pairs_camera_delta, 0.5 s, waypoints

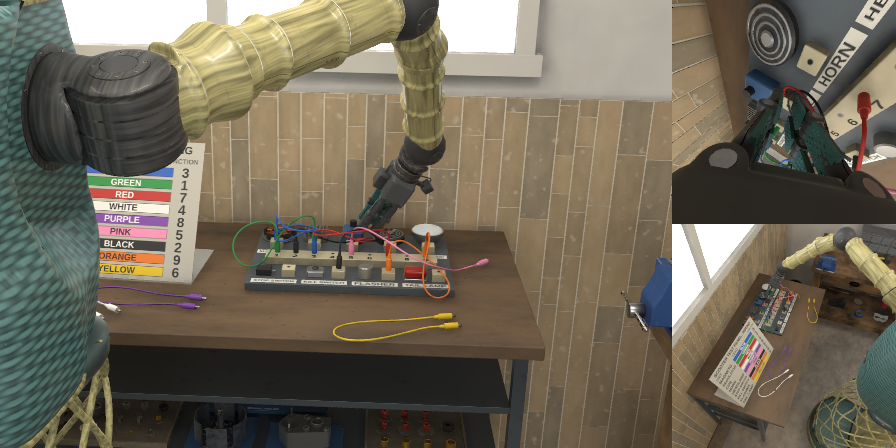R 79 -9 1980, -45 67 59, -4 65 -76, 14. Base. Camera 775, 2 -94 -35

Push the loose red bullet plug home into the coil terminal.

position x=-10 y=+5 z=+20 rotation rx=-8.2 ry=-2.3 rz=+11.2 | base forward=+0 left=+0 turn_left=+0.0
